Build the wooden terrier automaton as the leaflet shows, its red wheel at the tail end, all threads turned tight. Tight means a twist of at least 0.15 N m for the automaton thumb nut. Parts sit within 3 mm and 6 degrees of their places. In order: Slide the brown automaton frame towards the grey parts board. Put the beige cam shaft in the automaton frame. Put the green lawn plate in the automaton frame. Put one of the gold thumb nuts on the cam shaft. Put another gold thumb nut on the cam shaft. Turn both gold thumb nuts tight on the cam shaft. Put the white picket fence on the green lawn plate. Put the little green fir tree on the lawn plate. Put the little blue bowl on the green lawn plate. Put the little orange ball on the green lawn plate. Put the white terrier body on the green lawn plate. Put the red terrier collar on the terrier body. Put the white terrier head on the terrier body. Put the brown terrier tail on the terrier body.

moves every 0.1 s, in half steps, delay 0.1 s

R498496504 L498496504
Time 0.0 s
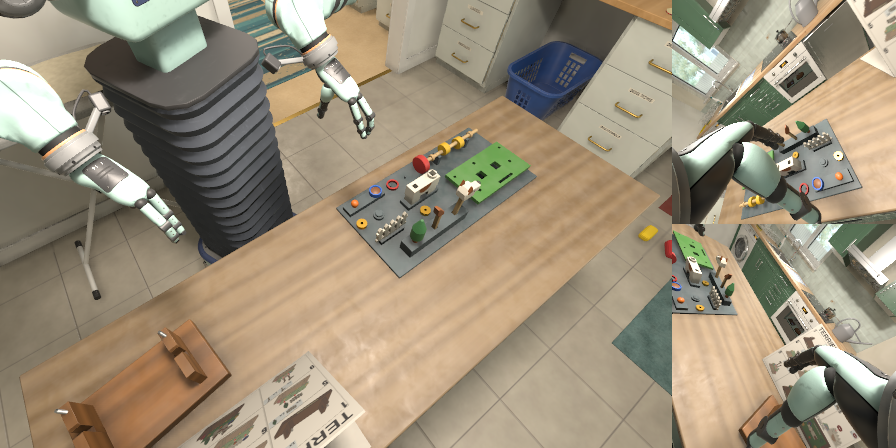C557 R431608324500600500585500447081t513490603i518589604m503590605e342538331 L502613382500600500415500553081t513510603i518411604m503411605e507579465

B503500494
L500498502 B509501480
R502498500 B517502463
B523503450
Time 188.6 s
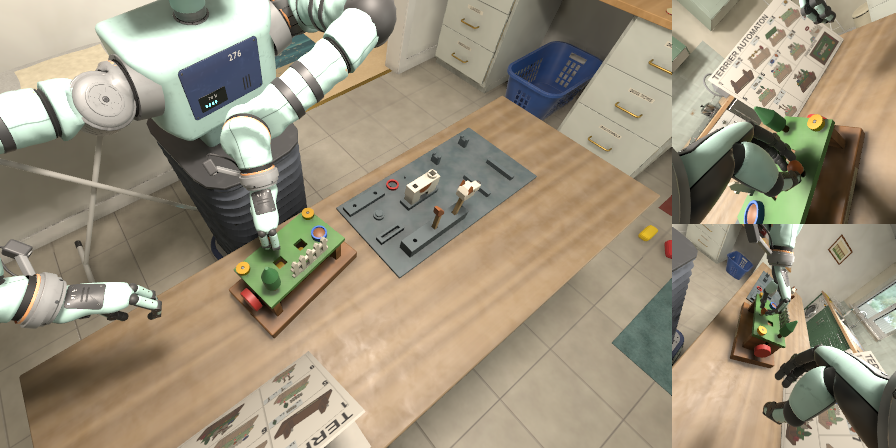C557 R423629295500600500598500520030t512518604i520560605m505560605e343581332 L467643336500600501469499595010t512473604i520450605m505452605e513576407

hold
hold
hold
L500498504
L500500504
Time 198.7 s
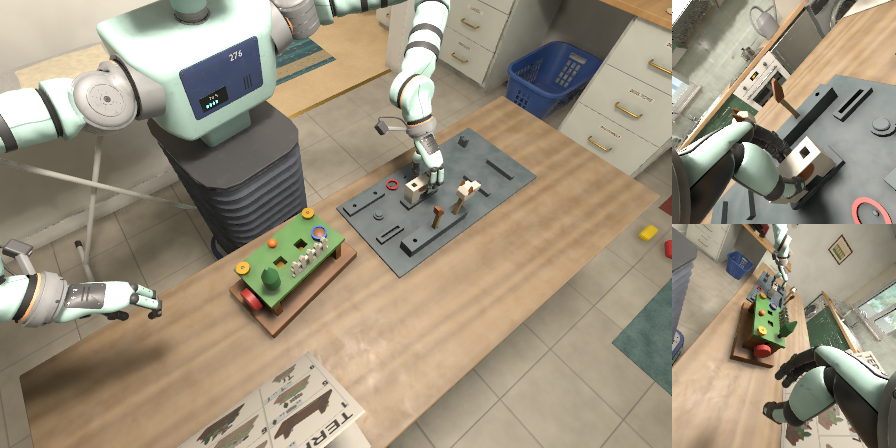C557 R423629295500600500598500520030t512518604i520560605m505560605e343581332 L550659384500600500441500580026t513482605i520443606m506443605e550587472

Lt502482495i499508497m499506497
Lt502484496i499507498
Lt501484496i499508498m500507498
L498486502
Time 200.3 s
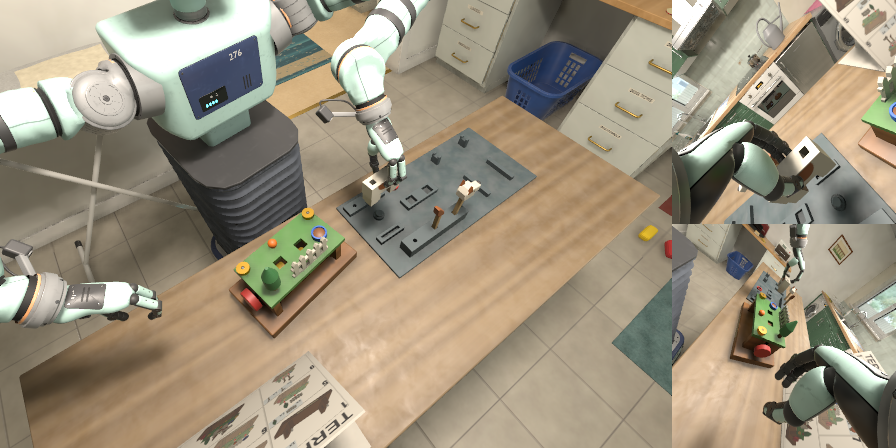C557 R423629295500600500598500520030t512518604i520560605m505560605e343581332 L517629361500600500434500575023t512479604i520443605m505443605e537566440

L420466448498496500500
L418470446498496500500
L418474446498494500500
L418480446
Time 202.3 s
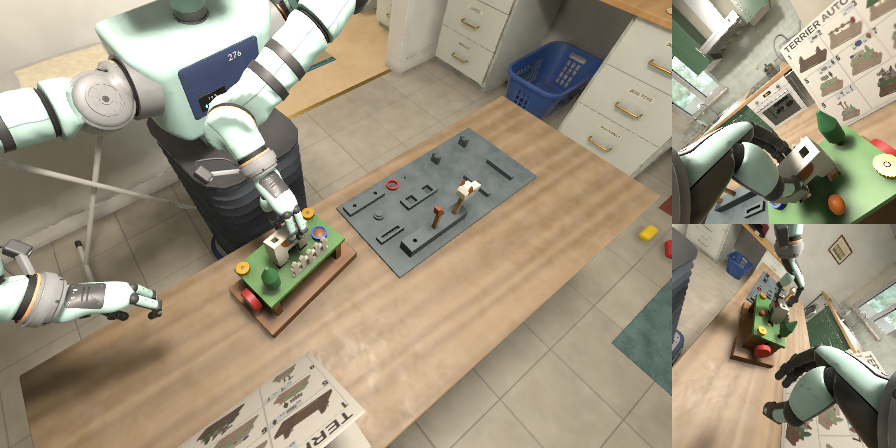C557 R423629295500600500598500520030t512518604i520560605m505560605e343581332 L476634334503598479421515560023t512479604i520443605m505443605e503562407

L501502506
L503500508502500498500
L496502500511498489500
L489504493520498482500
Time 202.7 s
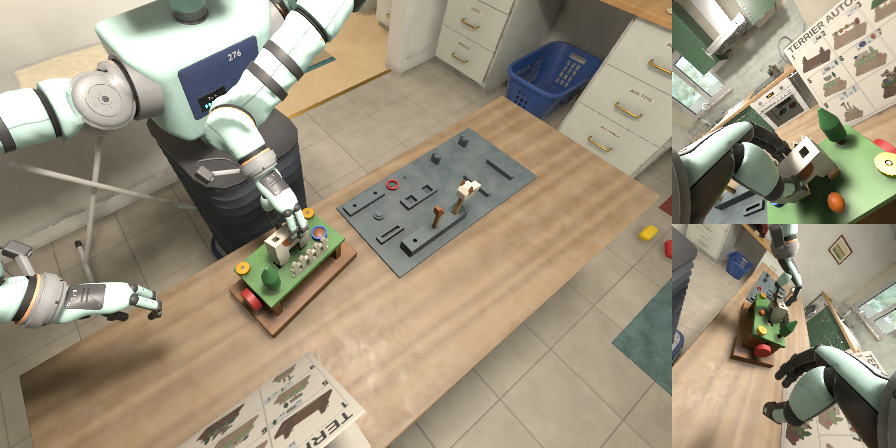C557 R423629295500600500598500520030t512518604i520560605m505560605e343581332 L476635335505598481421516560023t512479604i520443605m505443605e500563406

L485502495515508486500
L488500501506516495500
L500500502509510507500
L510500497514504517500
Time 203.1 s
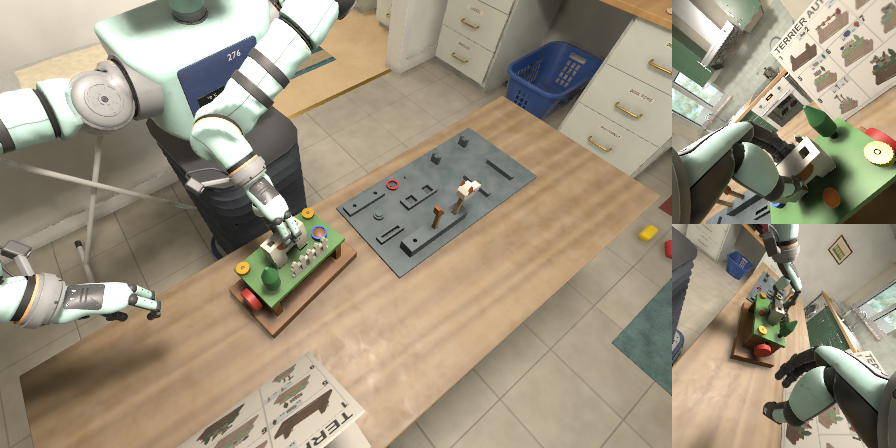C557 R423629295500600500598500520030t512518604i520560605m505560605e343581332 L474636334511599490426515566023t512479604i520443605m505443605e499565404

L513500493516500519500
L513502491516500517500
L506500495509500511500
hold
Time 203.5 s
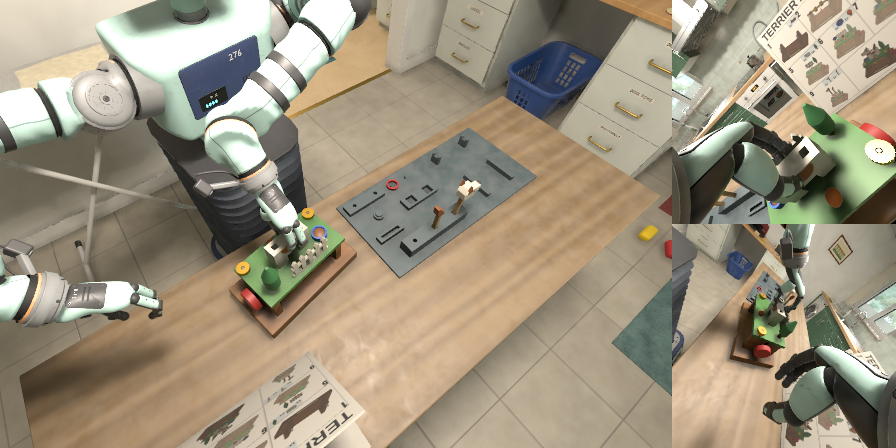C557 R423629295500600500598500520030t512518604i520560605m505560605e343581332 L476637332498600502426498567023t512479604i520444605m505443605e503569404

hold
hold
L500500504
L500504502
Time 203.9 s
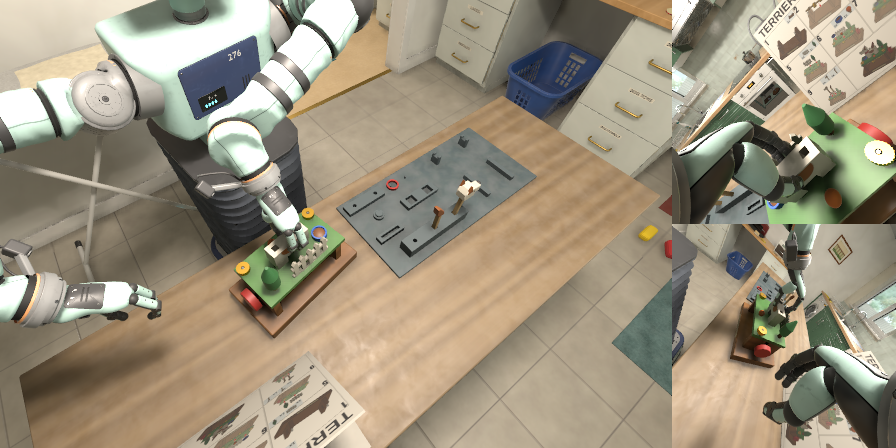C557 R423629295500600500598500520030t512518604i520560605m505560605e343581332 L476637332498600502426497567023t512479604i520444605m505443605e503569404

L500502502
hold
hold
Lt501492499i500504499m500504499
L500498504500502500500t500501500i500501500m500501500
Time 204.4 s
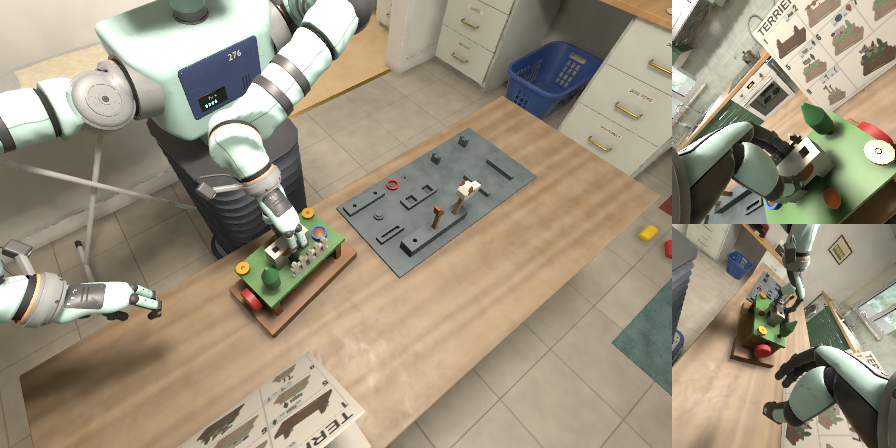C557 R423629295500600500598500520030t512518604i520560605m505560605e343581332 L476638332498600502426497567023t512479604i520444605m505443605e503569404

Li500499500m500499500
L500494504t500501500i500498500m500498500
L500476504500498500500t500501500i500497500m500497500
L500458502t500502500i500497500m500497500
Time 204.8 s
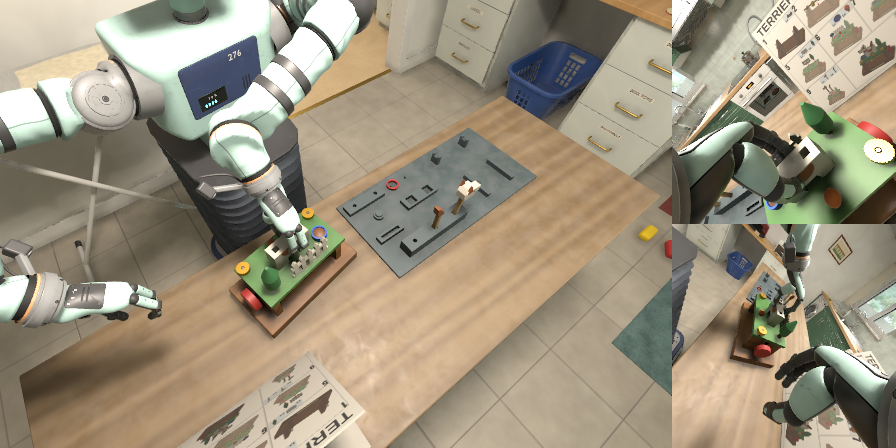C557 R423629295500600500598500520030t512518604i520560605m505560605e343581332 L476637332498600502426497567027t512481604i520442605m506441605e503568404

L500452504t500502500i500497500m500497500
L500456504
L500474502
L500490502i500499500
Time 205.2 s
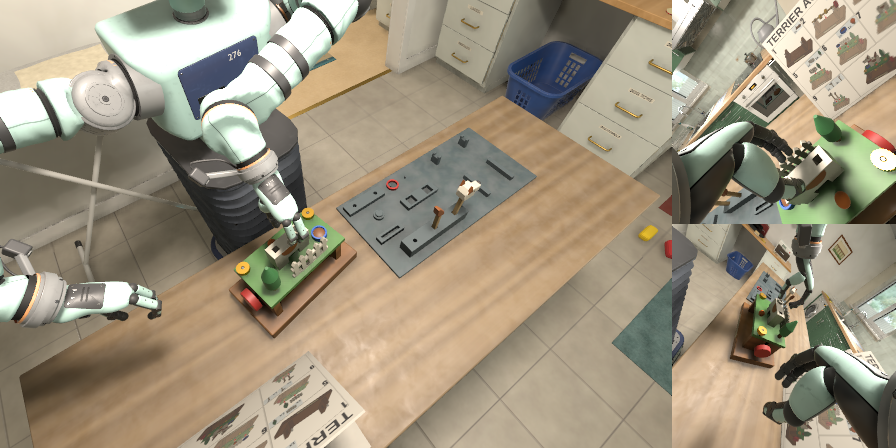C557 R423629295500600500598500520030t512518604i520560605m505560605e343581332 L476628332498600502426497567032t512483604i520439605m506438605e503565406

hold
hold
hold
Lt500503501i499496501m499503498
Lt500511501i497487501m499515489
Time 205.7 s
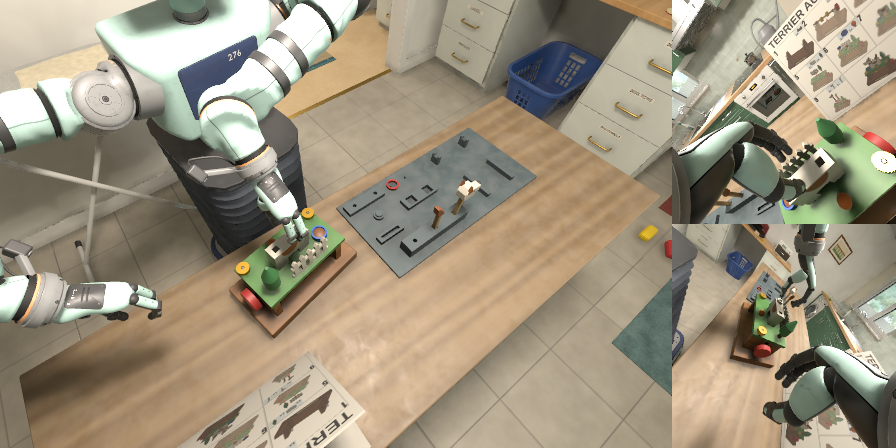C557 R423629295500600500598500520030t512518604i520560605m505560605e343581332 L476628332498600502426497567034t512484605i520437606m505439605e503565406

Lt501520500i496479500m499523474
Lt501523498i496478497m500520466
Lt500518498i495485497m501511472
Lt500510498
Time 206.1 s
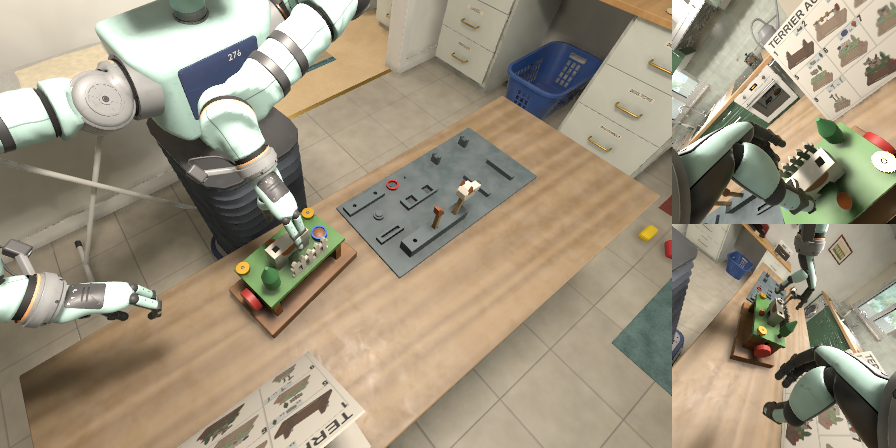C557 R423629295500600500598500520030t512518604i520560605m505560605e343581332 L476628332498600502426497567056t513507604i515413605m505463571e503565406

Lm500502494
Lm500500495
L500494504t500494501i500503501
L503478506498502500500t500490499i500508502
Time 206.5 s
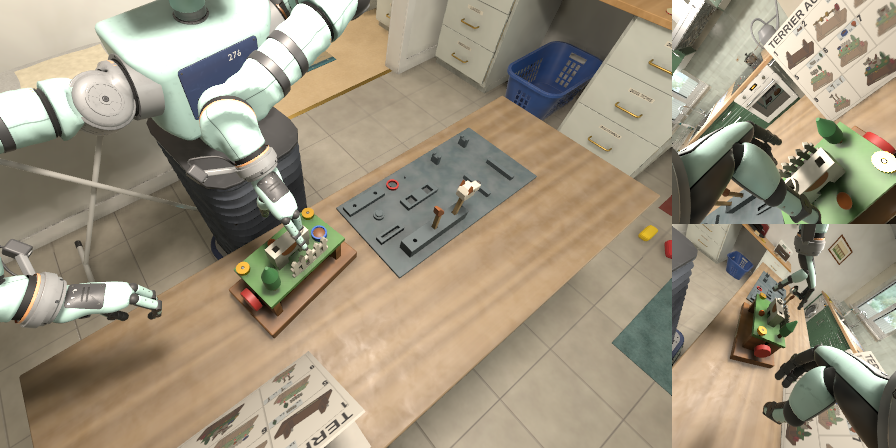C557 R423629295500600500598500520030t512518604i520560605m505560605e343581332 L476628332498600502426497567059t513509603i513411604m505463563e503564406

L509464513498506500500t500487494i500511497
L532474537500510500500t500487488i500512492
L554496561500514500500t500489488i500512486
L567518572500516500500t500496493i500510489
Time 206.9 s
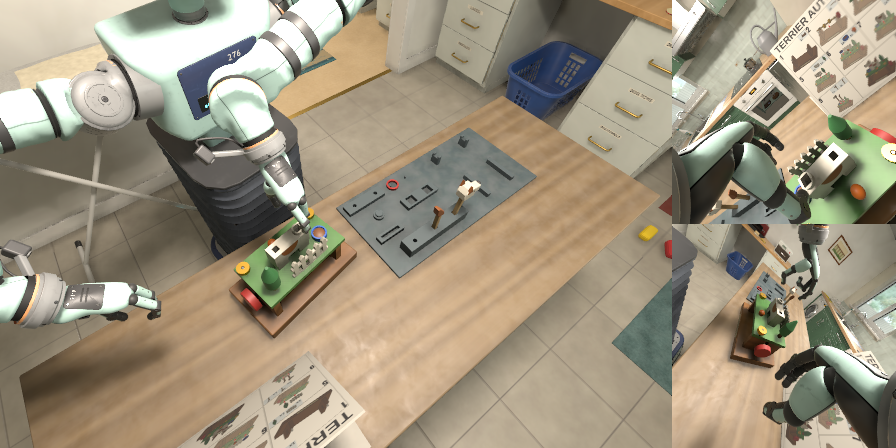C557 R423629295500600500598500520030t512518604i520560605m505560605e343581332 L483624339498600501431498572035t513492594i513427597m505463563e512561414

L568530574500516500500t500496496i500503494
L568536574500518500500t500498499i500500499
L566536574502518500500t500497499i500502499m500500499
L566536574502516498500t500500499i500502500m500501500
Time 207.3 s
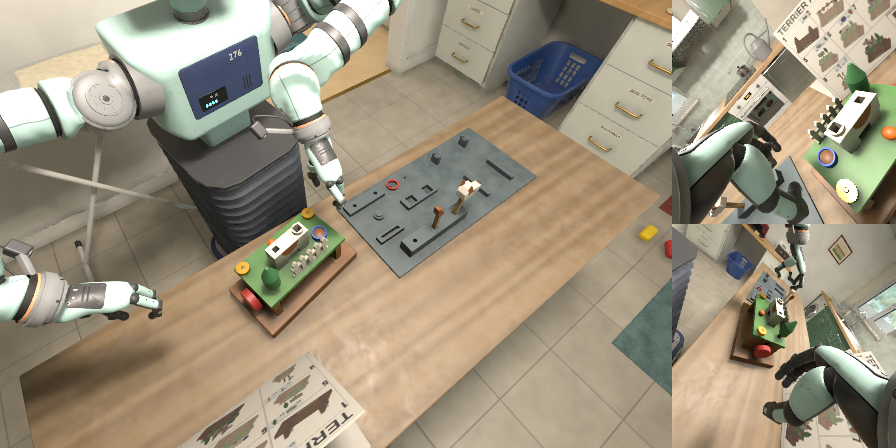C557 R423629295500600500598500520030t512518604i520560605m505560605e343581332 L498631355498600501442498581029t513489591i513432592m505463562e531565430

L566536574500516498500t500497499i500502499m500501500
L568536574500518500500t500499500m500500501
L567536572502518500500
L567536572502516500500t500501500m500499500
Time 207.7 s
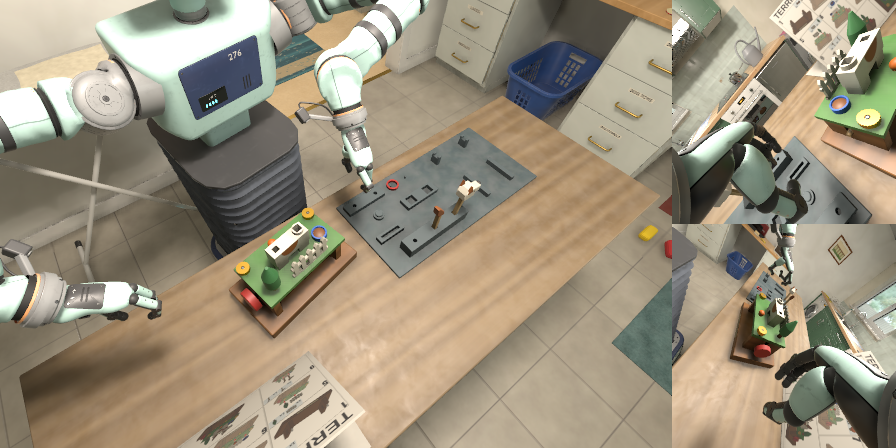C557 R423629295500600500598500520030t512518604i520560605m505560605e343581332 L513640371499600501453499588026t513487591i513434591m505464563e544574450

L565538572500516500500i500500501
L563542570500518500500
L559548569500518500500
L554558561500516500500
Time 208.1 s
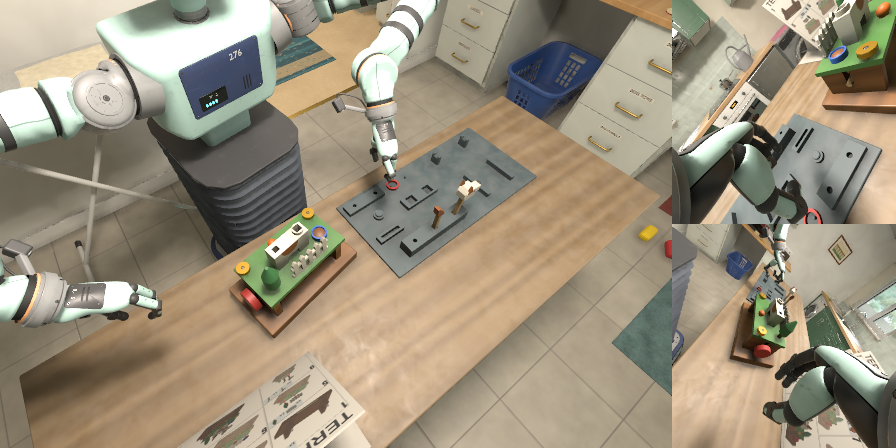C557 R423629295500600500598500520030t512518604i520560605m505560605e343581332 L527650386500600500466499594027t513488590i513434592m505463563e548582473

L547566552500516500500
L531562533500514500500
L514550517500508500500
L505526508500504498500
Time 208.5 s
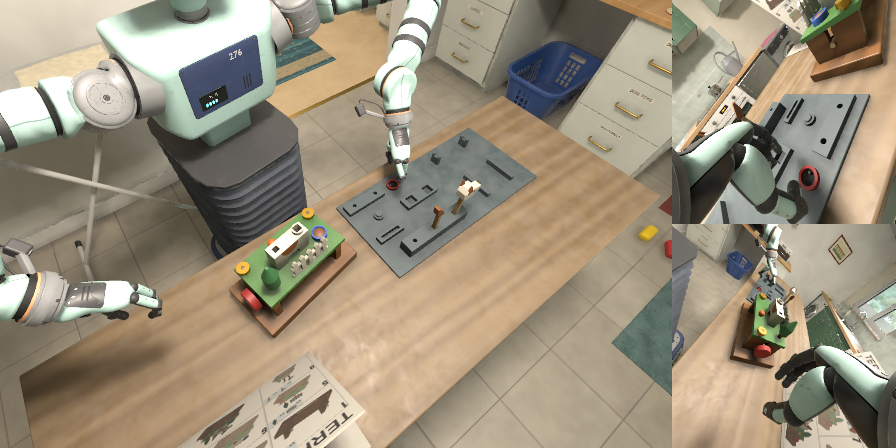C557 R423629295500600500598500520030t512518604i520560605m505560605e343581332 L534664394499600500475499597027t513488590i513434592m505463563e549589481

hold
L498498502
hold
L498500502
L500514500
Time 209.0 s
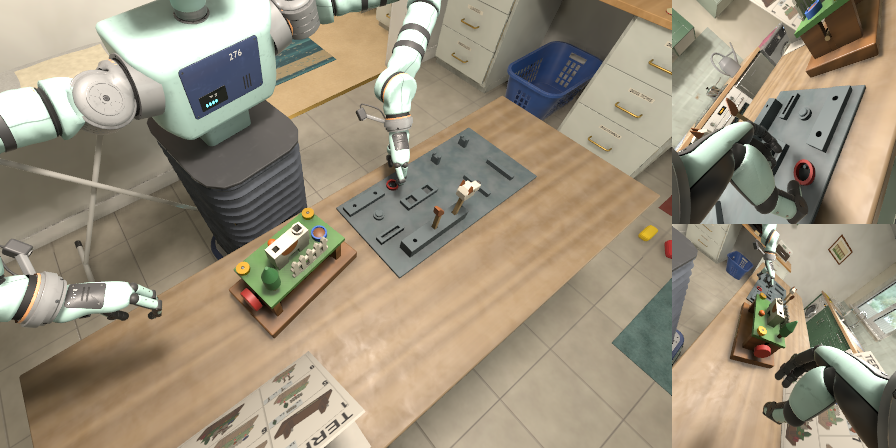C557 R423629295500600500598500520030t512518604i520560605m505560605e343581332 L534665394500600500476500597027t513488590i513434592m505463563e549590481

L500528498
L498532500498502500500e505514489
L500530502e503516488
L500522502500500500500
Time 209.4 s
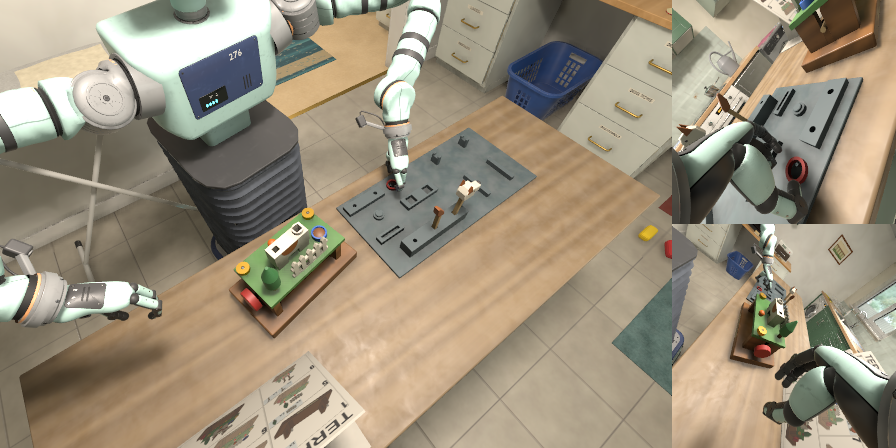C557 R423629295500600500598500520030t512518604i520560605m505560605e343581332 L534672394500600500477500597027t513488590i513434592m505463563e550594479

L498516502
L498508502
hold
hold
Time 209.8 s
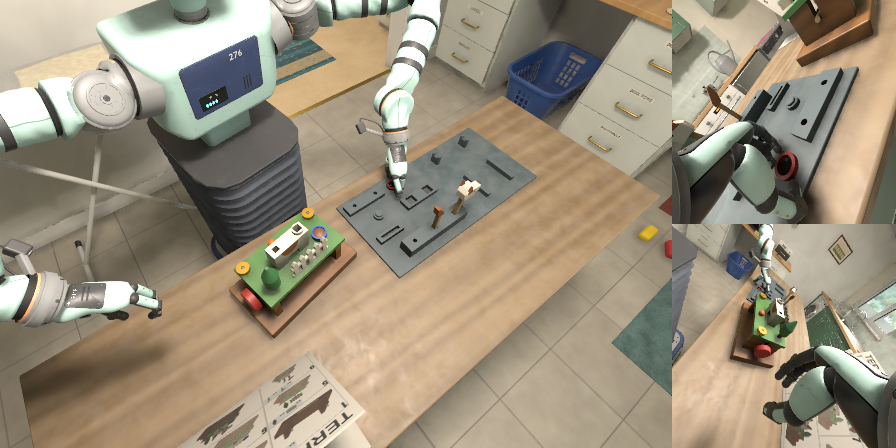C557 R423629295500600500598500520030t512518604i520560605m505560605e343581332 L534675394500600500476500597027t513488590i513434592m505463563e550596478

hold
Lt500498500i500503500
Lt501496500i501505500
Lt501496500i501505500
Lt501496500i501505500
Li500505500
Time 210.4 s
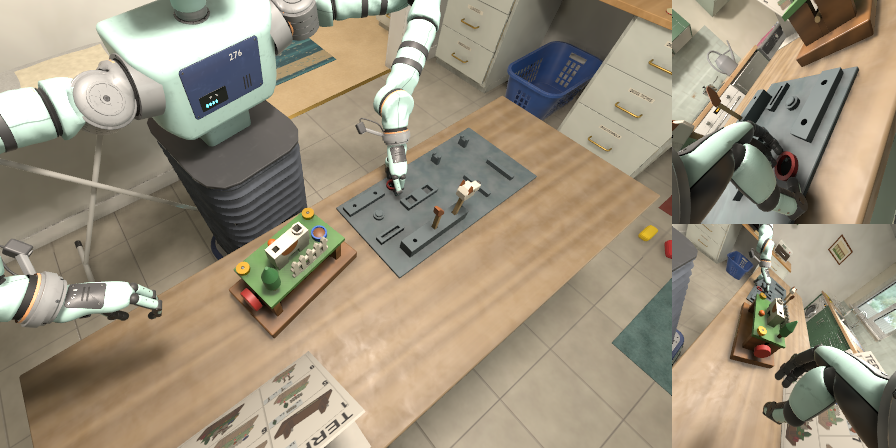C557 R423629295500600500598500520030t512518604i520560605m505560605e343581332 L534675394500600500476500597021t514484590i514439592m505463563e550596478

Li500505500
Lt500498500i500505500
Lt499501500i500501499
Lt500498499i501503498m500500499
